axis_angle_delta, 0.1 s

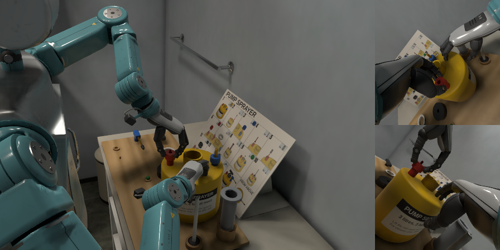R 448 -40 150, 43 34 -83, 65 52 55, 71, tips 15 4 124, 24 90 125, 6 90 125. L 407 63 205, 0 1 -100, -95 30 0, 23, tips 16 -28 124, 24 -65 125, 6 -66 125. Base. Camera 143 -644 696, 36 81 -47, 92 -39 5

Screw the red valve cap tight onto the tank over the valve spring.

right position: -0.1 -0.2 -1.0; rotation: -0.52 0.84 -0.15 1.9; gripper: 5.5; thumb: 0.0 0.0 0.0; index: 0.0 0.0 0.0; middle: 0.0 -1.5 0.0
left position: 0.0 0.1 -0.1; rotation: -0.01 0.02 -1.00 24.5; gripper: 0.8; thumb: 0.1 -1.9 -0.5; index: -0.1 1.0 -0.3; middle: 0.0 0.9 -0.3
base: 0.0 0.0 0.0
